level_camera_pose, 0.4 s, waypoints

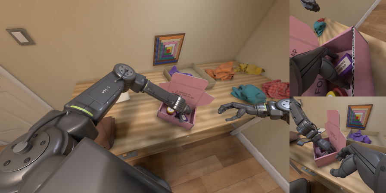R 408 438 259, -61 77 -21, -33 0 94, 34, tips 13 16 104, 18 63 105, 3 63 105, -11 63 102, -23 65 92. L 251 565 342, -5 98 17, -97 0 -25, 81, tips 12 8 104, 19 -83 106, 6 -86 105, -8 -34 55, -18 -33 49. Base. Head 27 48. Camera 1389, 0 74 67, 100 0 0
R602609315439577479467500594034t500500500i500500500m500500500r500500500l500500500 L563641336495598517403500475081t500500500i500500500m500500500r500500500l500500500 B500500500 E500500

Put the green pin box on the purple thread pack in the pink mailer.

Rm500499500r500499500l499500500 L555624338499600504402499482081i500497499l501500501
